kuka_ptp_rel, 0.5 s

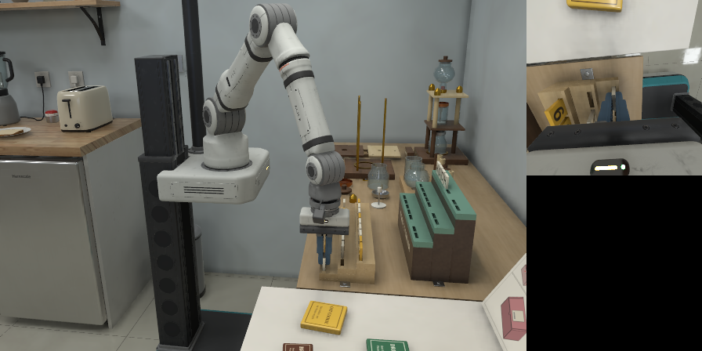R joints 50 44 107 0 29 -141, 396 -398 45, 0 0 -100, -100 0 0, 5. Torso joints 541. Base. Camera 445 -1396 577, -18 93 -31, 98 18 -3

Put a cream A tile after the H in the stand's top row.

PTP_REL {A1 -2.03, A2 -8.13, A3 -0.95, A4 -0.15, A5 9.09, A6 2.18}
GRIP(0.0)
